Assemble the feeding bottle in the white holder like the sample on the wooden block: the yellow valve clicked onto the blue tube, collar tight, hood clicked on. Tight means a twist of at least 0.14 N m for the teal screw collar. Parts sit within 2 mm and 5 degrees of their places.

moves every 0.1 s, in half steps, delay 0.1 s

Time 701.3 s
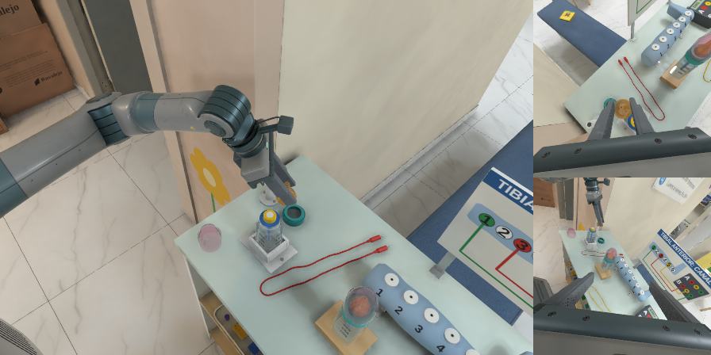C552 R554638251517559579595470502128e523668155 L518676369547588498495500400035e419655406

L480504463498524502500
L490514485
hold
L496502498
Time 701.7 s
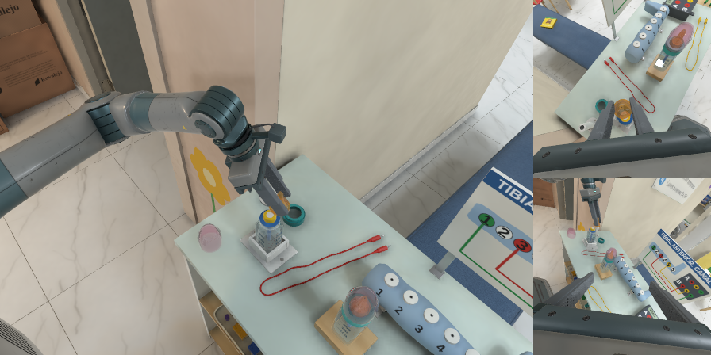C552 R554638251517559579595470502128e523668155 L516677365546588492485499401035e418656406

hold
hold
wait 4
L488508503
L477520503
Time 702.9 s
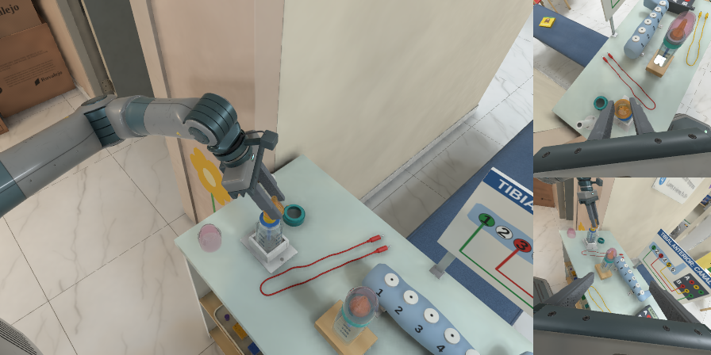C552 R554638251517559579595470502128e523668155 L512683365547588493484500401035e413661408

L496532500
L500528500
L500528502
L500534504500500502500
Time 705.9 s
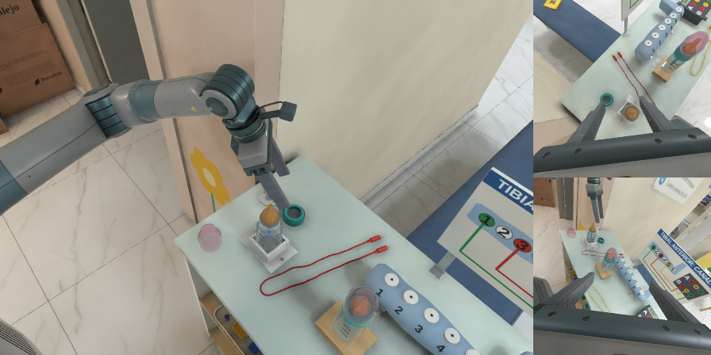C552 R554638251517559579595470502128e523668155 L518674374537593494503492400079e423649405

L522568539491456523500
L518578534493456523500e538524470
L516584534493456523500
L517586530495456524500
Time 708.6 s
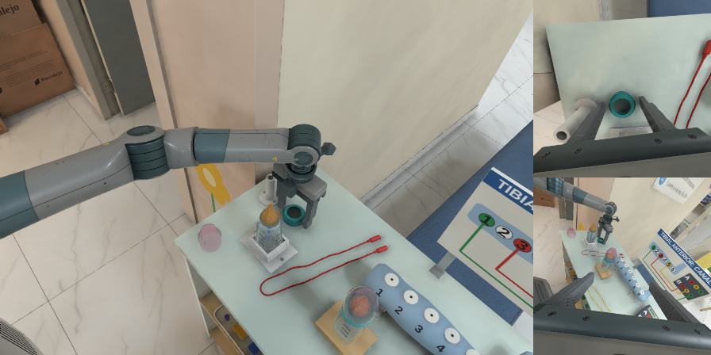C552 R554638251517559579595470502128e523668155 L525724388500600500572500430079e440664389

hold
L496498500500500500460
L498498500500498500460
L498498500500498500460
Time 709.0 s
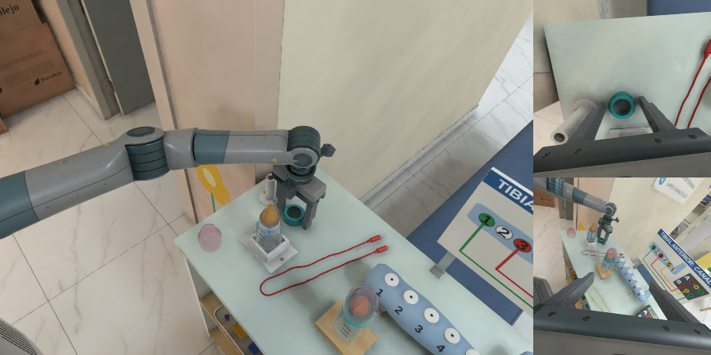C552 R554638251517559579595470502128e523668155 L525724388500600500572500430058e440664389

L498498500500500500490
L498498500500500500490
L498498500500500500490
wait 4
L496486500500494500500
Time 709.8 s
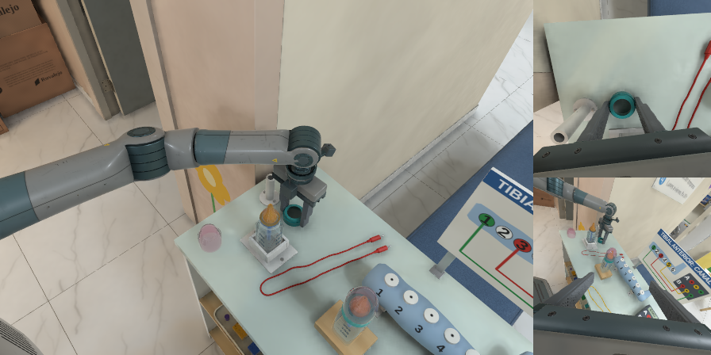C552 R554638251517559579595470502128e523668155 L525724388500600500572500431057e440664388

L496472500500488500500
L496448500500474498500
L496430500500464498500
L494416497498456500500
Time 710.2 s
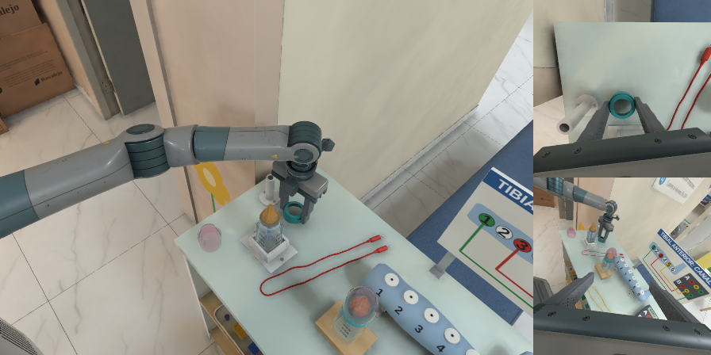C552 R554638251517559579595470502128e523668155 L525718388501600500580500439057e440661389

L493410495498452500500
L491408491498450502500e507442507
L488408486500450500500e502424516
L484406484500450500500e493412521
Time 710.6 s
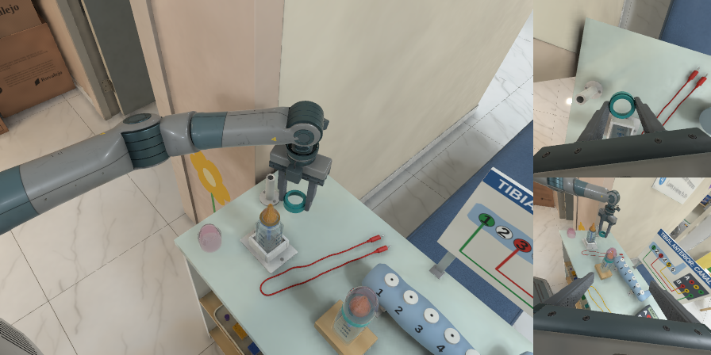C552 R554638251517559579595470502128e523668155 L524701386501600500594500467057e440653391

L480408480500450500500e494408519
L477410475498450500500e492408517
Re500502500 L475412473498448502500e490406513
L473412471498448500500e489404511
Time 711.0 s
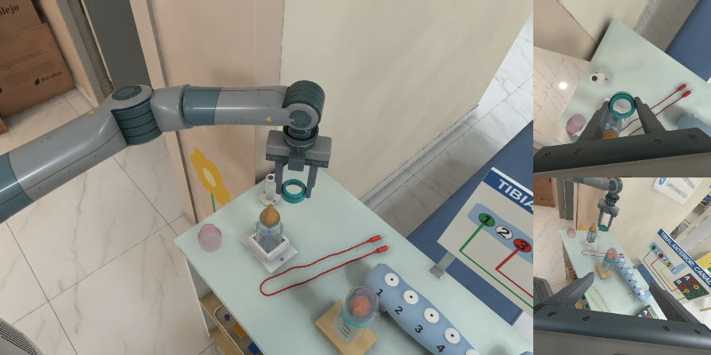C552 R554638251517559579595470502128e523668155 L521689383501600500600499492057e438637395

L473414469500448500500e489410505
L470420464500450500500e485422504
L465430458498450500500e483428504
L456450448498450502500
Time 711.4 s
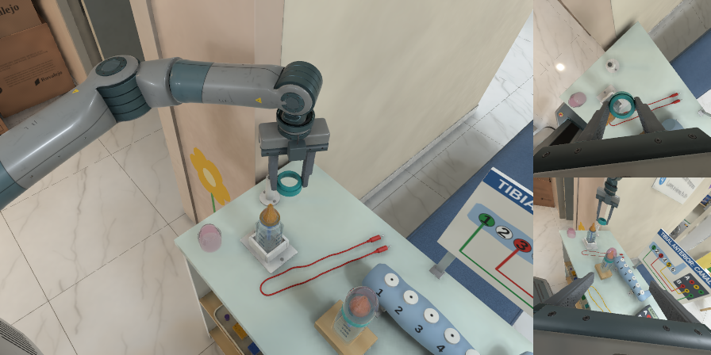C552 R554638251517559579595470502128e523668155 L516674377501600501597499524057e435623397

L450470442498450502500
L452494442498450502500
L458510449498454500500
L472522464500462500500
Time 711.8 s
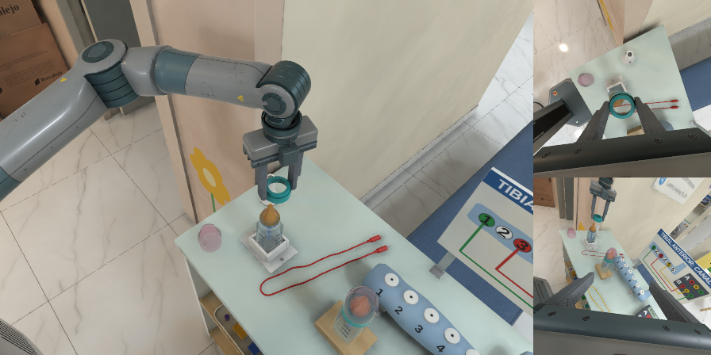C552 R554638251517559579595470502128e523668155 L510673368501600500588499547057e431620399

L482526480500472500500
L491520493500482502500
hold
hold
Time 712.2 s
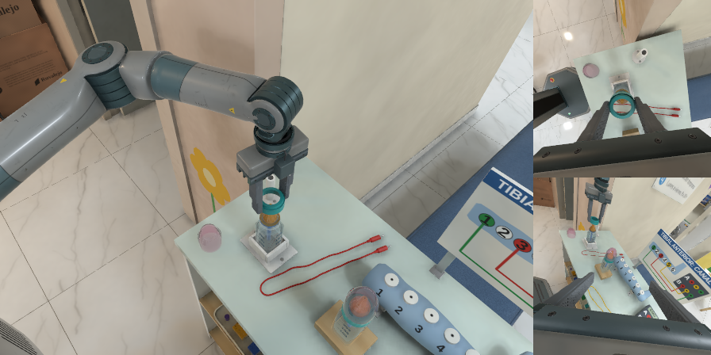C552 R554638251517559579595470502128e523668155 L508676366500600500581500558057e431621399

hold
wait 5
L498512500
L498528500500500498500
L498552500
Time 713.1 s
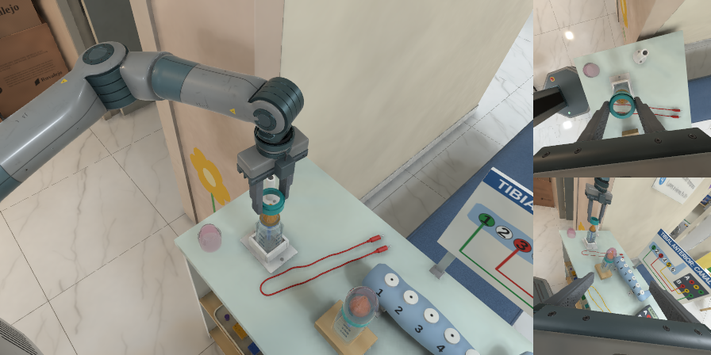C552 R554638251517559579595470502128e523668155 L508677366500600500581500558057e431623400

L498566500
L496568498
L498560498500500500506
L498546498
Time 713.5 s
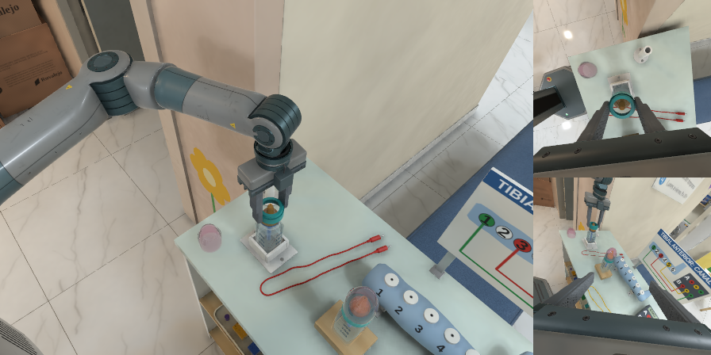C552 R554638251517559579595470502128e523668155 L508689366500600500581500558057e431629401

L498534500500508500500
L498520500500546498500
L496508500500588498500
L496504500500622500500
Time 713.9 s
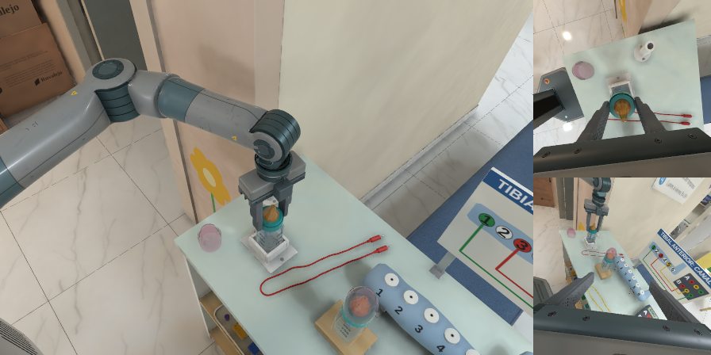C552 R554638251517559579595470502128e523668155 L509693366501600500591499541058e431631401

L496504500500638500500
L498504502500644500500
L496504500500644500500
L496504500502644500500
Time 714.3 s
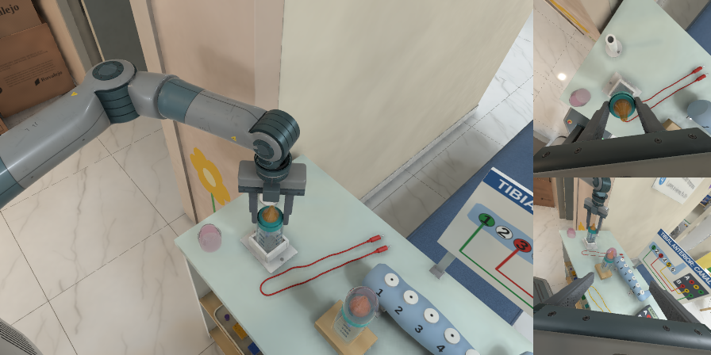C552 R554638251517559579595470502128e523668155 L509693366500600500594500465058e431632401

L496502500502644498500
L496502500500644500500
L496502500500644500500
L498502500500644500500
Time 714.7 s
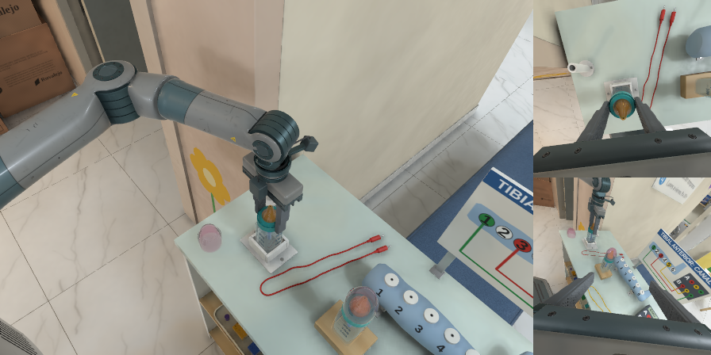C552 R554638251517559579595470502128e523668155 L508693366500600500539500408058e431633401

L498502500500646500500
L498502500502646500500
L498502500502644500500
L498502500502644500500
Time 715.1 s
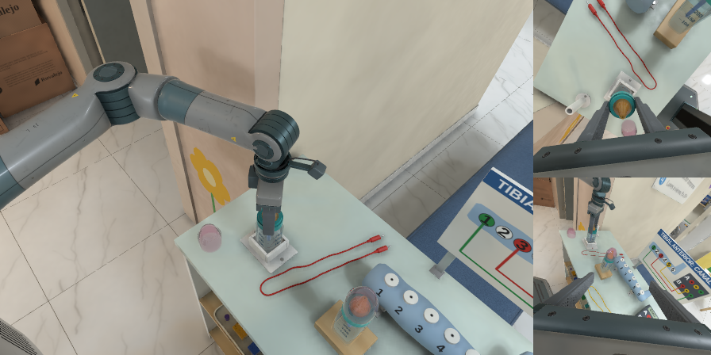C552 R554638251517559579595470502128e523668155 L508693366500600500469500405057e431633401

L498502502502644500500
L496502502502644500500
L498502502502644498500
L498502502502644498500
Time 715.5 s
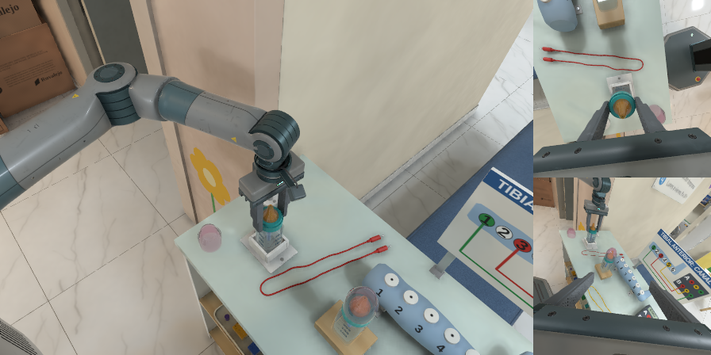C552 R554638251517559579595470502128e523668155 L508694366500600500410500457057e431634401

L498502502502644498500
L498502502502644498500
L498502502502644498500
L498502500500644498500
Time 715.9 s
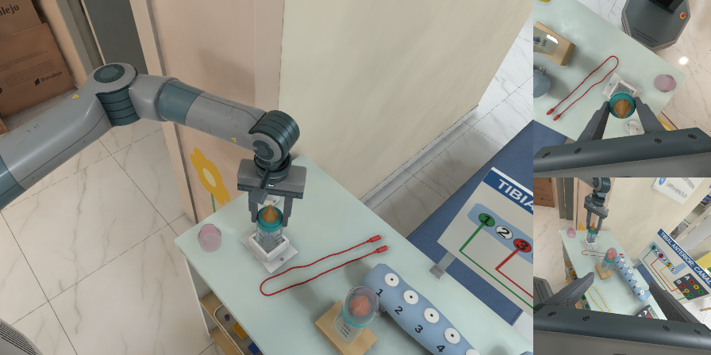C552 R554638251517559579595470502128e523668155 L508694366500600500406500535057e431634401

L498502500500644500500
L498502500500644500500
L498502500500642500500
L498502500500624500500
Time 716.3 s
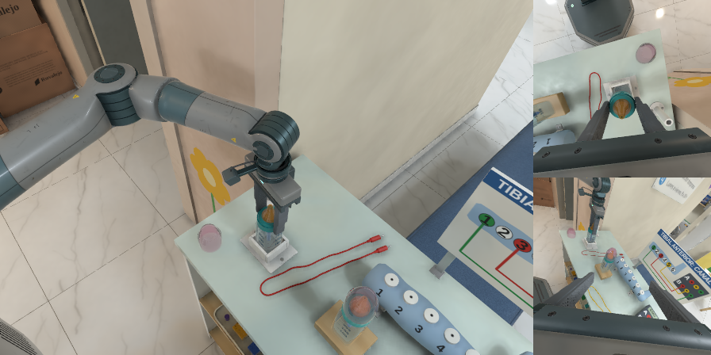C552 R554638251517559579595470502128e523668155 L508694366500600500470500596057e431634401

L498502500500600500500
L498502500500564500500
L498502500500534500516
hold
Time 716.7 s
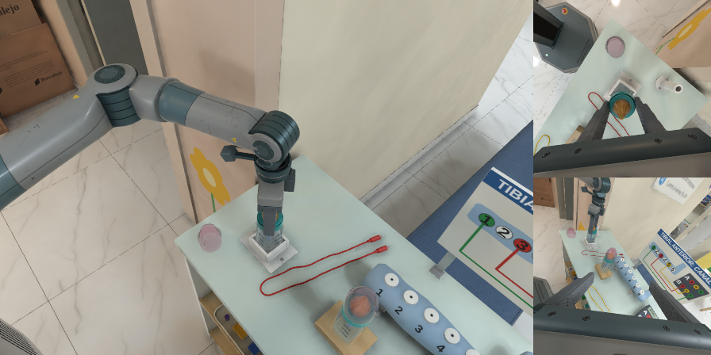C552 R554638251517559579595470502128e523668155 L508694366500600500515500599073e431634401

hold
hold
L496498500500492498500
L496498502500454498500
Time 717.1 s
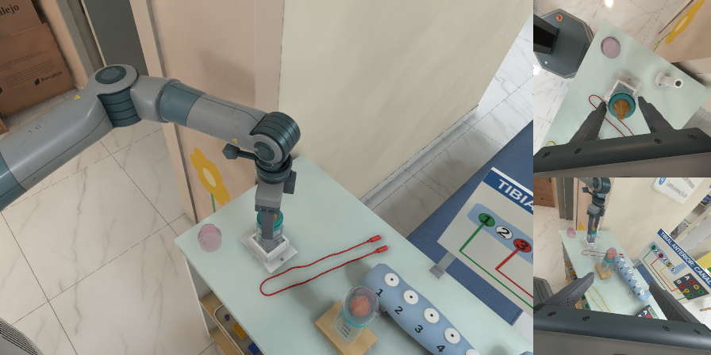C552 R554638251517559579595470502128e523668155 L509694366500600500516500599073e431634401

L496498502500410500500
L498498500500376500500
L498498500500360500500
L498498500500356500500
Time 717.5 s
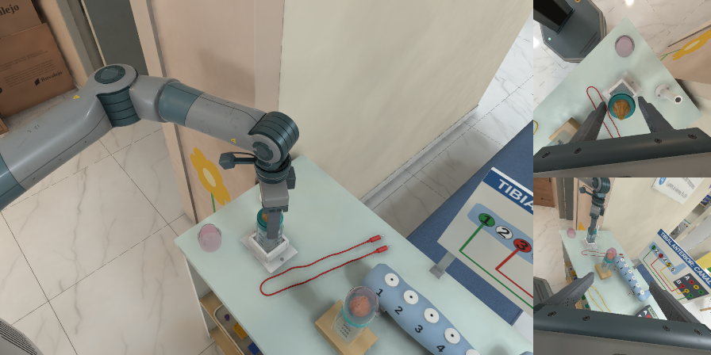C552 R554638251517559579595470502128e523668155 L509694366500600500459500591073e431634401

L496498500498354500500
L496498500498354498500e500492500
L496498500498354498500
L498498500500356500500
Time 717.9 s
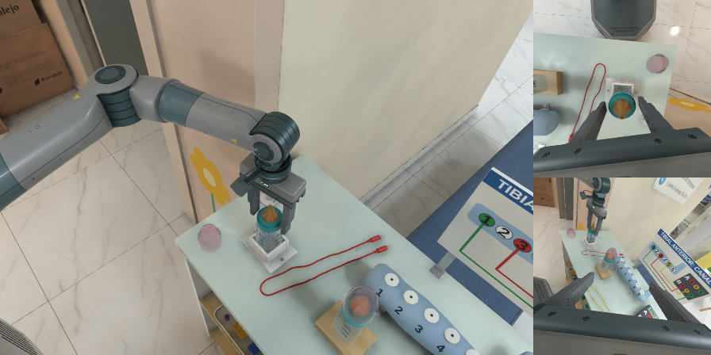C552 R554638251517559579595470502128e523668155 L508694366500600500405500532073e431634401

L498498500500356500500
L498498500500354500500
L498498500500354498500
L498498500498354498500
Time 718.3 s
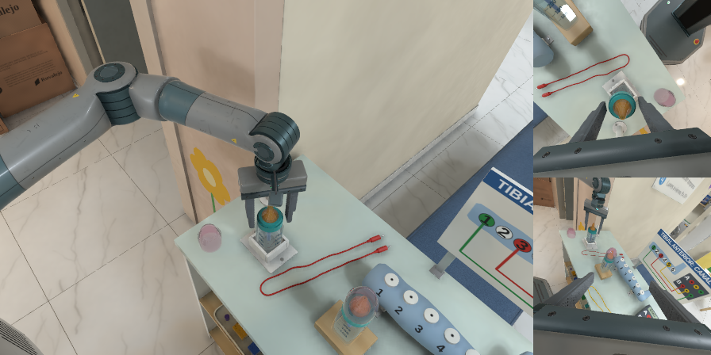C552 R554638251517559579595470502128e523668155 L508694366500600500408500461073e431633401

L498498500498356498500
L498498500498354500500
L498498500500354500500
L496498500500354500500
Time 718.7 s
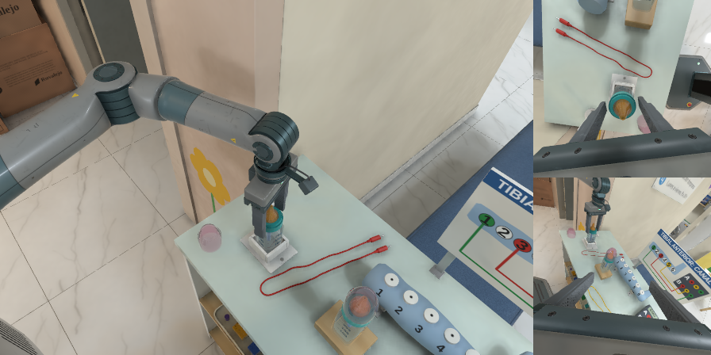C552 R554638251517559579595470502128e523668155 L509694366500600500466500406073e431633401

L496498500500356500500
L496498500500356500500
L498498500500354500500
L498498500500354500500
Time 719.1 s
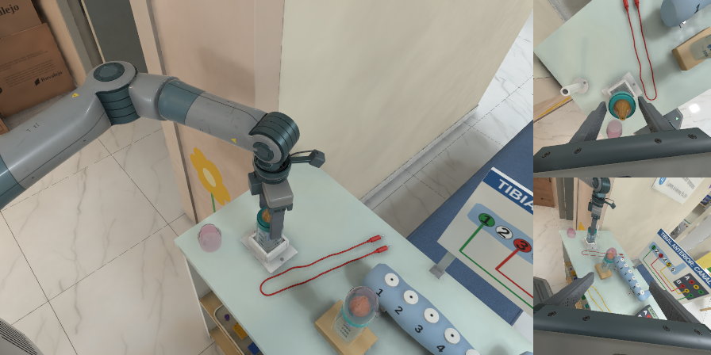C552 R554638251517559579595470502128e523668155 L508694366500600500545500411073e431633401

L498498500500354498500
L496498500500354498500
L496498500500354498500
L496498500498354500500
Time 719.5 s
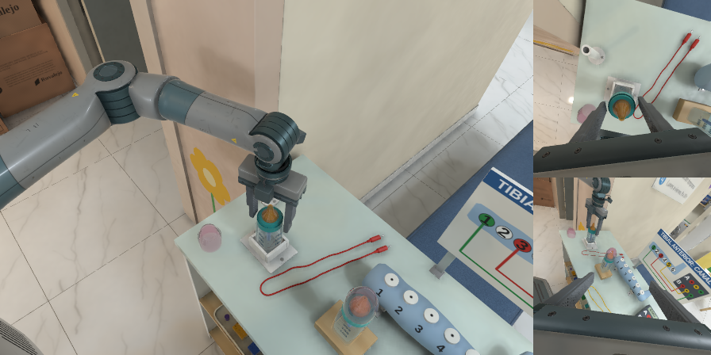C552 R554638251517559579595470502128e523668155 L508694366501600500599499483073e431632401

L498498502498358500500
L498498502498376500500
L498498500500400500500
L496498500500436500500
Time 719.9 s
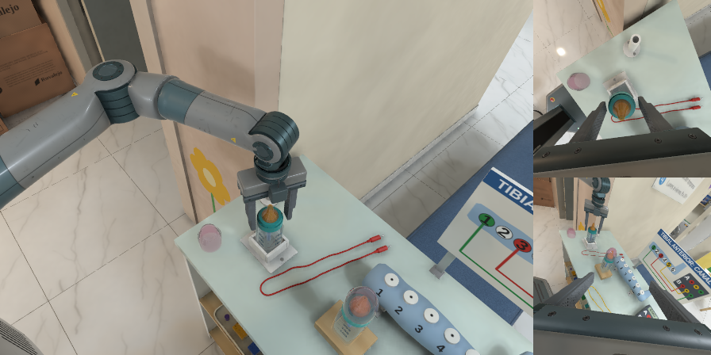C552 R554638251517559579595470502128e523668155 L509694366501600500588499548073e430632401

hold
hold
hold
hold
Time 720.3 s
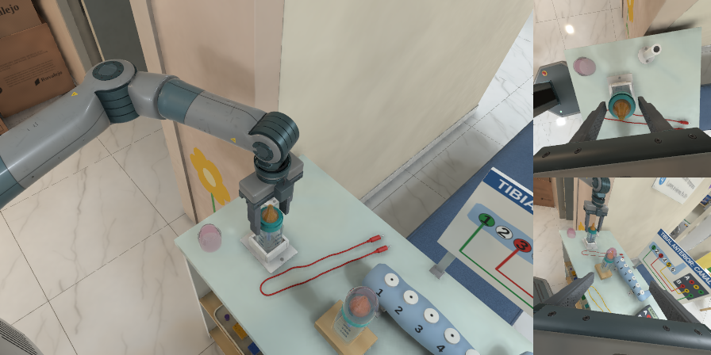C552 R554638251517559579595470502128e523668155 L508694366501600500576500565073e431632401

L498498500500500500481
hold
hold
hold
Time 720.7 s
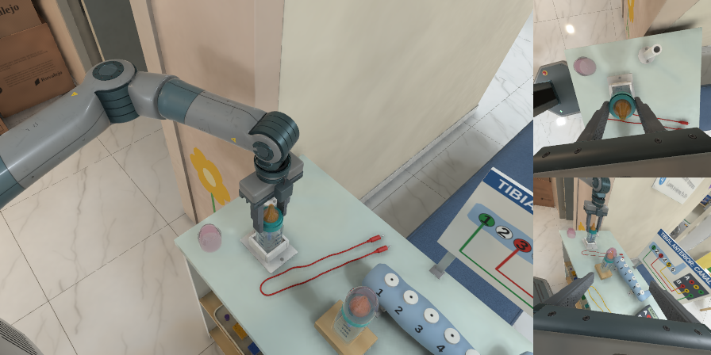C552 R554638251517559579595470502128e523668155 L508694366500600500576500565058e431632401

L498498500500508500495
L496498500500546500500
L496500500500590500500
L496500500500624500500
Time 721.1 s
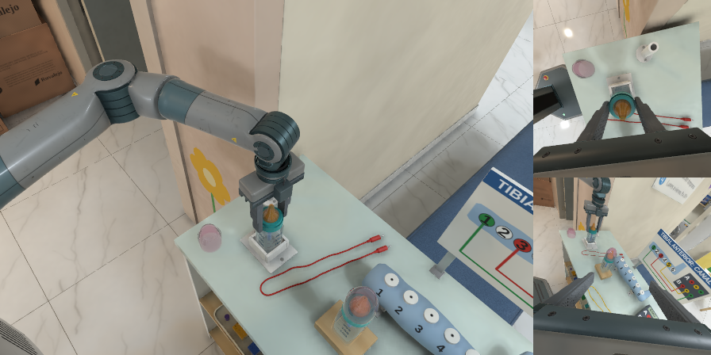C552 R554638251517559579595470502128e523668155 L508694366500600500588500548058e431632401

L498500500500640500500
L498500500500644500500
L498500500500646500500
L498500500502646500500
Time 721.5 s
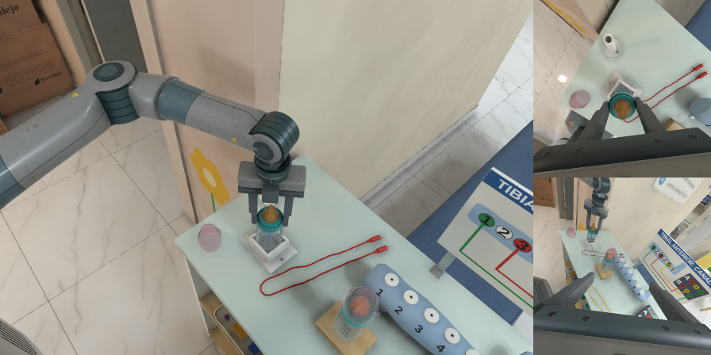C552 R554638251517559579595470502128e523668155 L508694366500600500596500471058e431633401

L496500500502646500500
L496500500502646500500
L496500500500644500500
L498500502500644500500
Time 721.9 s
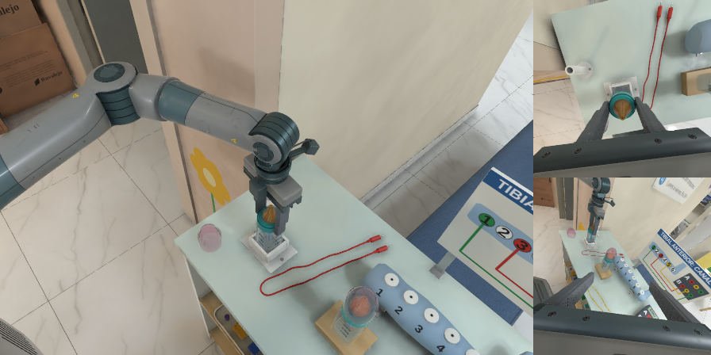C552 R554638251517559579595470502128e523668155 L508694366500600500544500410058e431633401

L498500502500646500500
L498500502502646500500
L498500500502646498500
L498500500502646498500
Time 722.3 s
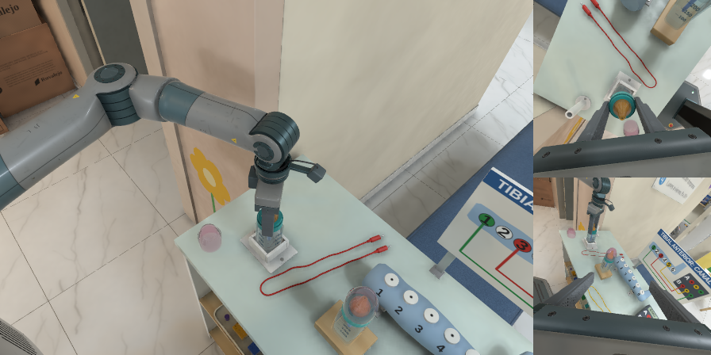C552 R554638251517559579595470502128e523668155 L508695366500600500454500411058e431634401

L498500502502646498500
L498500502502646498500
L498500502502646498500
L498500502502646498500
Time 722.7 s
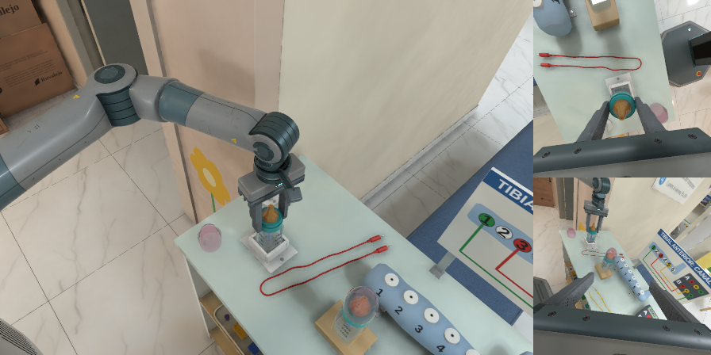C552 R554638251517559579595470502128e523668155 L508695366500600499407500464058e431634401

L498500502502646498500
L498500500502644498500
L498500500502644498500
L498500500502646498500
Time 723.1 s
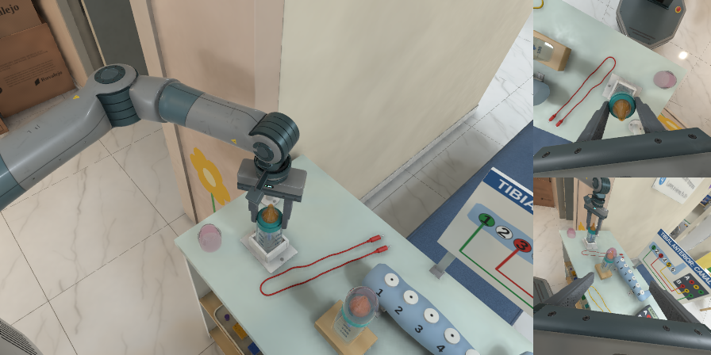C552 R554638251517559579595470502128e523668155 L508695366500600500415500552058e431634401

L498500500500646500500
L498500500500646500500
L498498500500642500500
L498498500500626500500
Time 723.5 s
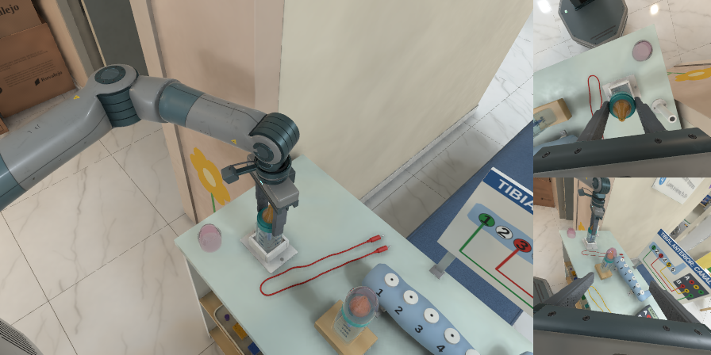C552 R554638251517559579595470502128e523668155 L508695366500600500470500596058e431635401

L498498500500602500500
L498498500500564498500
L498498500500532498516
hold
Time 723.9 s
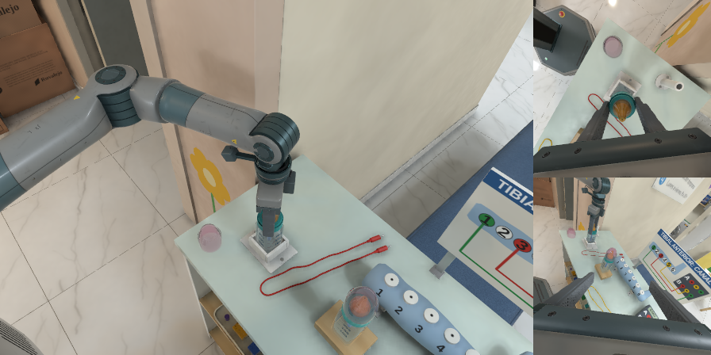C552 R554638251517559579595470502128e523668155 L509695366500600500515500599074e431635401

hold
hold
L496498500500492500500
L496498500500454500500
L496498500500410500500
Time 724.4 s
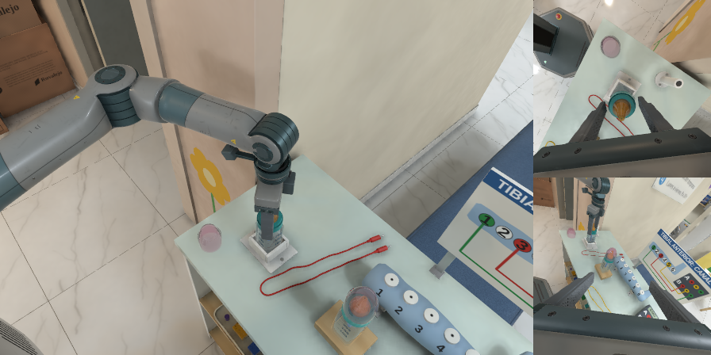C552 R554638251517559579595470502128e523668155 L508695366501600500514500599074e431635401

L498498500500376500500
L498498500500362500500
L498498500498356500500
L496498502498356500500
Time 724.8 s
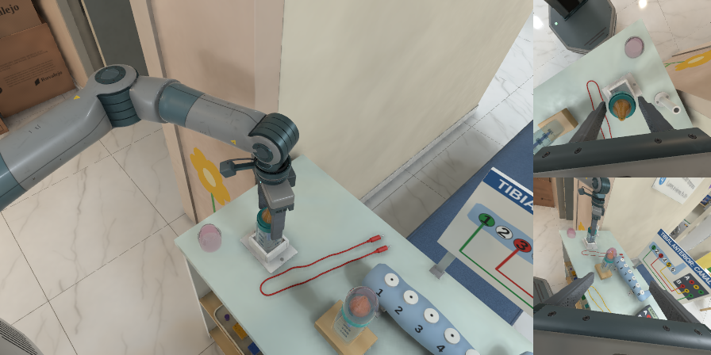C552 R554638251517559579595470502128e523668155 L509695366500600500441500581074e431635401

L496498502498354500500
L496500500500354500500e502496498
L498500500500354500500
L498498498500356500500
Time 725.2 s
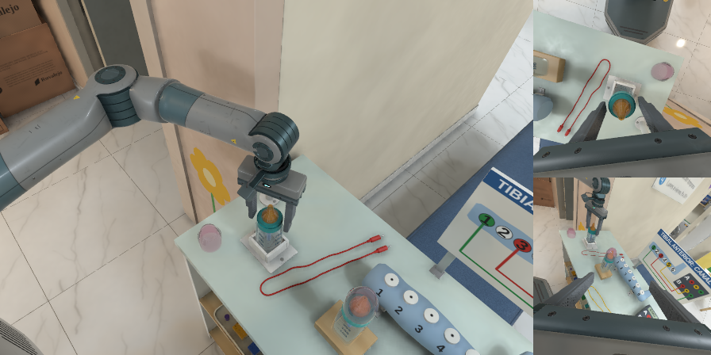C552 R554638251517559579595470502128e523668155 L508695366500600500401500512074e431634401

L498498500500356498500
L498498500500356498500
L498498500498354498500
L498498500498354498500
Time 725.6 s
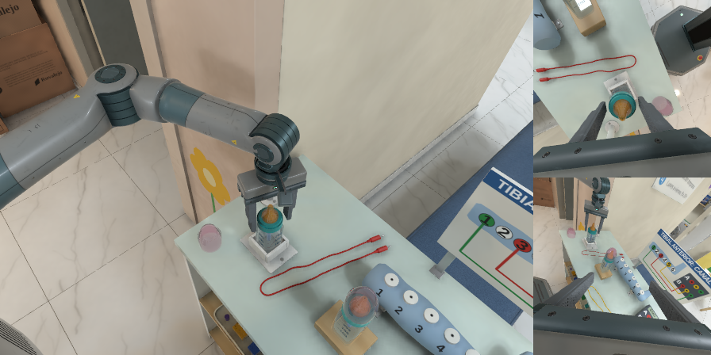C552 R554638251517559579595470502128e523668155 L509695366500600500423501436074e431634401

L496498500498354500500
L496498500500356500500
L496498500500356500500
L498498500500358500500e504494496
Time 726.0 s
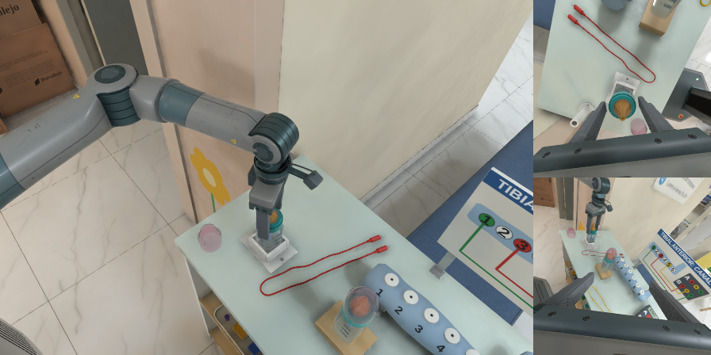C552 R554638251517559579595470502128e523668155 L508695366500600500495500400074e431634401

L498498500500376500500
L498498500500400500500
L498498500500436498500
hold
